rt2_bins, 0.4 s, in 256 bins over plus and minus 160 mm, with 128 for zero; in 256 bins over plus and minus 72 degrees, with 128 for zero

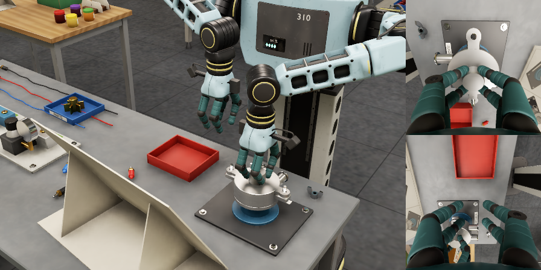R 408 -60 173, 0 0 -100, -99 13 0, 33, tips 18 -25 131, 19 24 131, -19 24 131, -19 -24 131. L 489 79 117, 0 0 -100, 99 -14 0, 13, tips 19 14 129, 19 -15 130, -19 -14 129, -19 14 129. Base. Camera 1302 406 756, -74 -42 -52, -49 87 -1

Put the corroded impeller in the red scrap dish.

0 128 128 128 128 128 128 180 128 128 128 128 128 128 128 128 128 128 128 128 128 128 137 128 128 128 255 128 130 129 129 126 130 129 126 130 129 130 130 128 128 128
